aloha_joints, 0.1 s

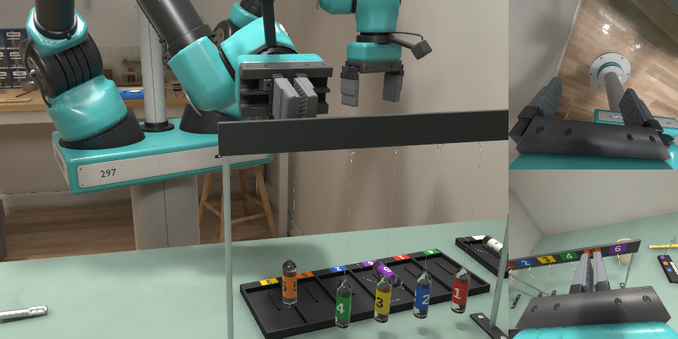R joints -13 47 112 -143 68 148, 748 -88 246, 93 -31 -20, -32 -95 0, 6. L joints -2 15 139 -39 33 37, 420 299 182, 0 0 -100, 0 -100 0, 94. Camera 1114 -333 329, -84 45 -31, 47 88 -1
[-0.031, 0.262, 2.432, -0.689, 0.570, 0.639, 1.00, -0.219, 0.822, 1.958, -2.502, 1.191, 2.591, 0.06]

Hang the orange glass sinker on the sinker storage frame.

[-0.031, 0.262, 2.432, -0.688, 0.570, 0.639, 1.00, -0.219, 0.822, 1.958, -2.502, 1.191, 2.591, 0.07]
